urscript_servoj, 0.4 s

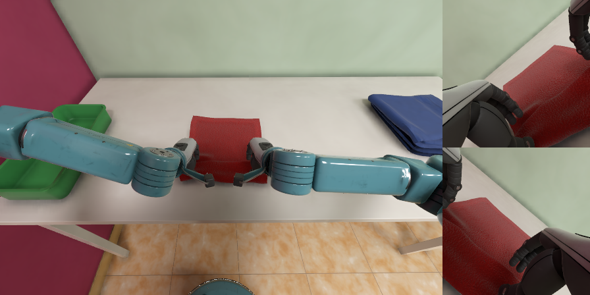R joints 71 37 -83 130 19 -91 89, 470 -90 862, 16 8 -98, 99 0 16, 31, tips 15 24 125, 21 70 125, 4 70 125. L joints 99 32 -111 130 28 -83 111, 468 80 862, 16 -8 -98, -99 0 -16, 33, tips 16 -23 124, 21 -72 126, 4 -71 125. Torso joints 242. Base. Head 0 50. Camera 172 0 1291, 64 0 -77, 0 -100 0
servoj([1.2409, 0.6467, -1.4448, 2.2775, 0.3286, -1.5910, 1.5452]) # right
rq_move(172) # right
set_thumb([0.015, 0.024, 0.125]) # right
set_index([0.021, 0.070, 0.125]) # right
set_middle([0.004, 0.070, 0.125]) # right
servoj([1.7239, 0.5519, -1.9453, 2.2619, 0.4832, -1.4460, 1.9457]) # left
rq_move(166) # left
set_thumb([0.016, -0.023, 0.124]) # left
set_index([0.021, -0.072, 0.126]) # left
set_middle([0.004, -0.071, 0.125]) # left
set_torso([0.242])
set_base([0.000, 0.000, 0.0000])
set_head([-0.0018, 0.8723])

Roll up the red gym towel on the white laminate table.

servoj([1.3406, 0.5801, -1.3427, 2.0079, 0.7568, -1.5249, 1.3768]) # right
rq_move(175) # right
set_index([0.021, 0.069, 0.126]) # right
servoj([1.8121, 0.5621, -1.8857, 2.0128, 0.9429, -1.2069, 1.6662]) # left
rq_move(182) # left
set_thumb([0.016, -0.026, 0.124]) # left
set_index([0.021, -0.069, 0.125]) # left
set_middle([0.004, -0.069, 0.125]) # left
